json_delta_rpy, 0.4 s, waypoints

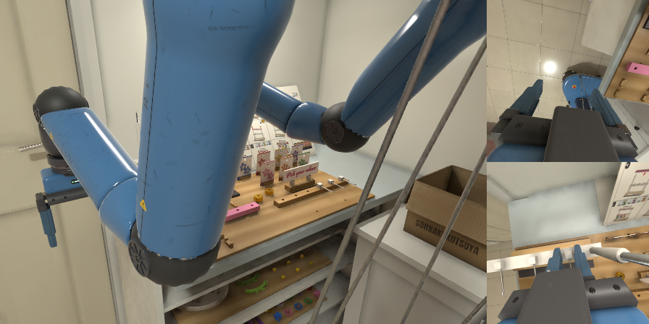R 686 -88 173, 50 0 -87, 0 -100 0, 26. L 470 289 131, 0 0 -100, 0 -100 0, 94. Base. Camera -127 353 483, 76 -53 -37, -57 -82 2

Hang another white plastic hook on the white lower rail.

{"right": {"position": {"x": -4.9, "y": -0.4, "z": 8.3}, "rotation": {"roll": 0.4, "pitch": 0.0, "yaw": -0.4}}, "left": {"position": {"x": -0.2, "y": 0.1, "z": 0.7}}, "base": {"forward": -0.3, "left": -0.3, "turn_left": 0.0}}
